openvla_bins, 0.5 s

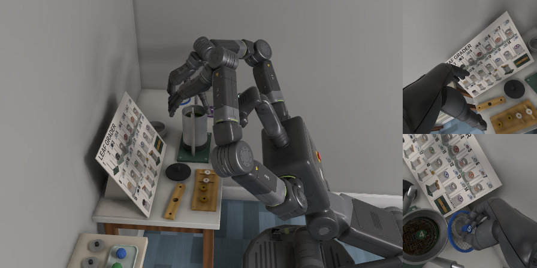R -87 -152 1749, -4 74 68, -94 21 -28, 12, tips 16 33 124, 21 60 125, 4 60 126, -12 54 121, -28 57 109. L -36 -77 1438, 1 81 59, 100 4 -7, 96, tips 15 12 123, 21 -106 124, 4 -106 125, -13 -107 122, -28 -104 102. Base. Camera 1132, 0 -81 -59

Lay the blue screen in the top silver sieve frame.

173 157 108 128 128 127 0 129 130 127 128 128 128 128 128 128 128 128 128 128 128 128 128 128 128 128 128 128 255 128 128 128 128 128 128 128 128 128 128 128 128 128 128 128 128 128 128
